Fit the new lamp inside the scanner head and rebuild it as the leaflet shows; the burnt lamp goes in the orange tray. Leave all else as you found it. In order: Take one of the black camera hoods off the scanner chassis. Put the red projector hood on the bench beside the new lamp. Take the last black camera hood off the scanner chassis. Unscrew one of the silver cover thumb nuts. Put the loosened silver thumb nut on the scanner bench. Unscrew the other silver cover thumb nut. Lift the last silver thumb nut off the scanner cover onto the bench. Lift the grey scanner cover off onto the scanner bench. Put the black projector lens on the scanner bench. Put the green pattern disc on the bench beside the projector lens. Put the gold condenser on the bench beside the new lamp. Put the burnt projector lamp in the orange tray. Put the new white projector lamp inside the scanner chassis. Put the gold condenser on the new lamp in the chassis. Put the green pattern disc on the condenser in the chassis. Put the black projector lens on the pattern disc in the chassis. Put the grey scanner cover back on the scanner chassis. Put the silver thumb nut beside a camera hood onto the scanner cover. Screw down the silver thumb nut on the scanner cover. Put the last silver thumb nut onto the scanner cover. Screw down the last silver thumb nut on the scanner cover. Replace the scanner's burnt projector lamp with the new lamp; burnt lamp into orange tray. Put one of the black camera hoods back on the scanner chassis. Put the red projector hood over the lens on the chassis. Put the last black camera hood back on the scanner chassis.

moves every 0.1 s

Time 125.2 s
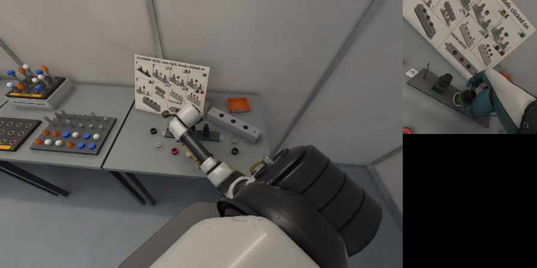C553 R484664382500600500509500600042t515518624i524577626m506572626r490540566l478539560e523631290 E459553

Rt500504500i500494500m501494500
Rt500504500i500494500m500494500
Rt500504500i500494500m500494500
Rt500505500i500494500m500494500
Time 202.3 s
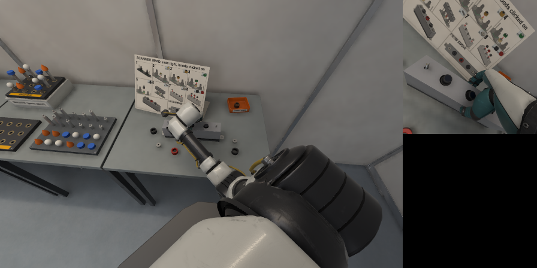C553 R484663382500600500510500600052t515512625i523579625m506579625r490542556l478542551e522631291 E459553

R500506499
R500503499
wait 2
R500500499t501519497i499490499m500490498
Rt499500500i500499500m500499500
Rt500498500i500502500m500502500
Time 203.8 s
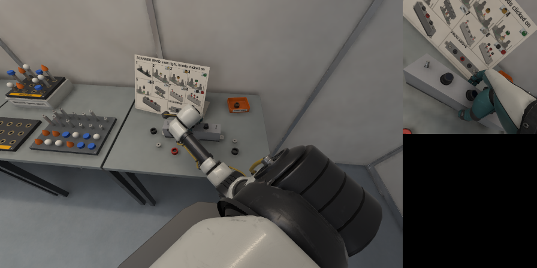C553 R484665383500600500510500599069t515505625i523589625m506589626r490540563l478540558e523631290 E459553

R499497499r500500502
R500491499501494500500r500500502
R503481498501484500500r500500502
R508476497500474500500
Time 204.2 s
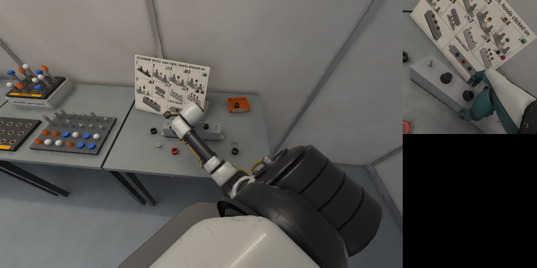C553 R485660382500600501495499600069t515505625i523589625m506589626r490540566l478539559e526631291 E459553

R513477497499467500500
R518481496499463500500
R520485495500462500500
R521488494500462500500
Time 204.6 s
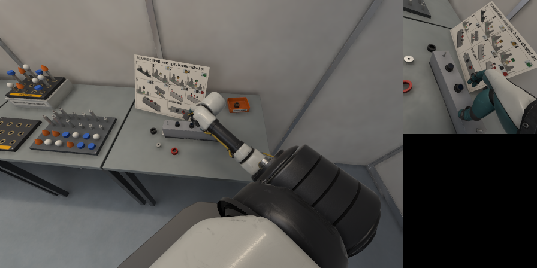C553 R492654381501600501445500583069t515505625i523589625m506589626r490540566l478539559e550624298 E459553

R521490493499461500500
R522491493499461501500
R524493494499462501500
R527495494499462500500
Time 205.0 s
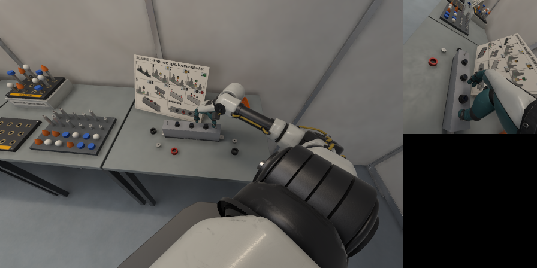C553 R502651378501600501409501541069t515505625i523589625m506589626r490540566l478539559e575602308 E459553

R528496494499462500500
R531498494499462500500
R534500494499462501500
R539503493499462501500
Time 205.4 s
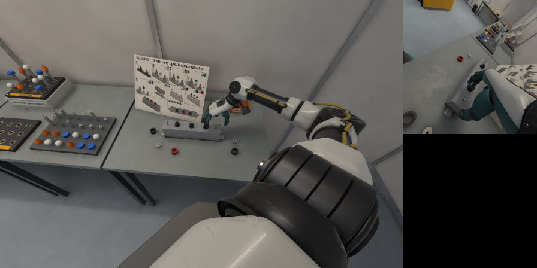C553 R516652376500600501401501487069t515505625i523589625m506589626r490540566l478539559e581586315 E459553

R543508491499462500500
R546516489499465500500
R545526489499471500500
R538533491499479500500
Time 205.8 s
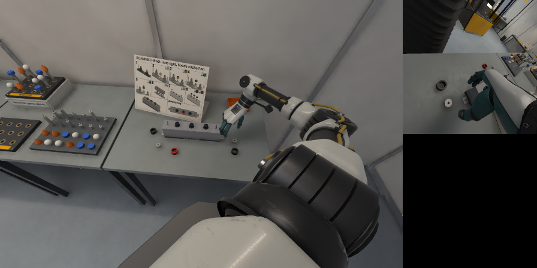C553 R534660372499600501417500444069t515505625i523589625m506589626r490540566l478539559e578589316 E459553

R524536494499486499500
R511529496499492499500
R503515497
hold
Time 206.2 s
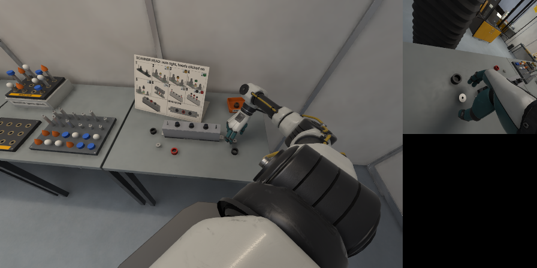C553 R538670371499600500423499436069t515505625i523589625m506589626r490540566l478539559e572598315 E459553

R500499499
hold
R499499499
hold
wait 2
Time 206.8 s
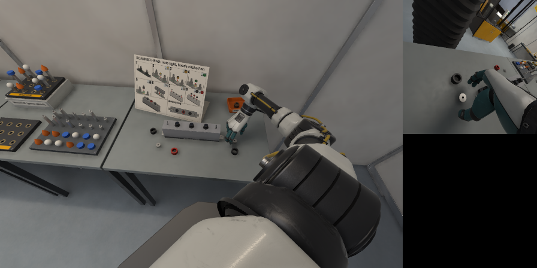C553 R538671371500600500423500436069t515505625i523589625m506589626r490540566l478539559e571598316 E459553

Rt500510500i500489500m500488500
hold
Rt500509500i500489500m500488500
Rt500509500
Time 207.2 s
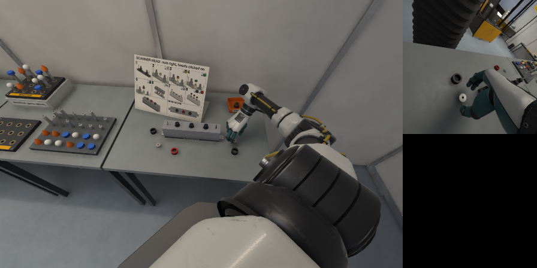C553 R538671371500600500423500436046t515515625i523576626m506575626r490540566l478539559e571598316 E459553

Rt500508500i500495500m500495500
Rt500502499m500497499
Rt501512497i499490498m500491497r500500498l501500499
Rt500506499i500497499m500497499r500500499l501500500
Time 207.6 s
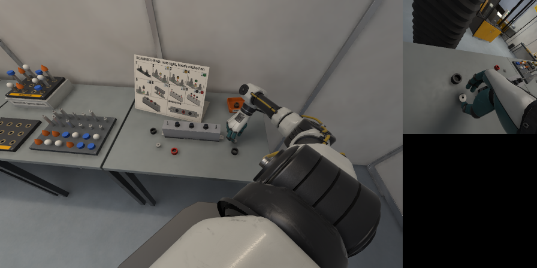C553 R538671371500600500423500436028t516525623i523568625m506568624r490540565l479539559e571598316 E459553

R499502499t501516497i500494499m500493499r500500498l500500498
R499510499t499495501i501504501m500504501r500500501l500500501
R499515499
R499515499m500505501
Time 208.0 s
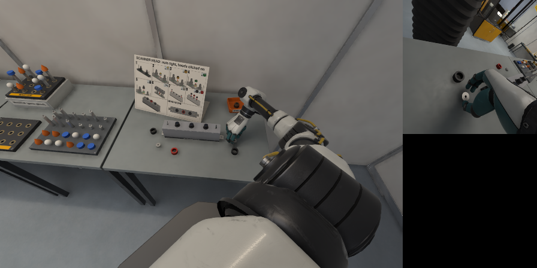C553 R538676371500600500423500436031t515524624i524571625m506570625r490540566l479539559e568601316 E459553

R499511499
R500506499
hold
hold
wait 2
